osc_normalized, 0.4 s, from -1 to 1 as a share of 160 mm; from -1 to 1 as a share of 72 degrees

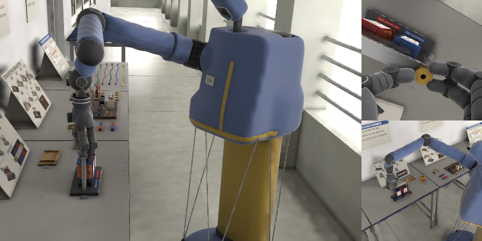R 860 25 156, -1 0 -100, 24 97 0, 17, tips 0 -21 158, 15 19 159, -15 19 159. Base. Camera 1590 1278 780, -65 -69 -33, -74 68 4

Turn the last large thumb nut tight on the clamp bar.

[-0.001, 0.002, -0.002, -0.004, -0.001, -0.577, 0.97, 0.000, 0.000, 0.000, 0.000, 0.000, 0.000, 0.000, -0.005, -0.006, 0.000, 0.000, 0.000]
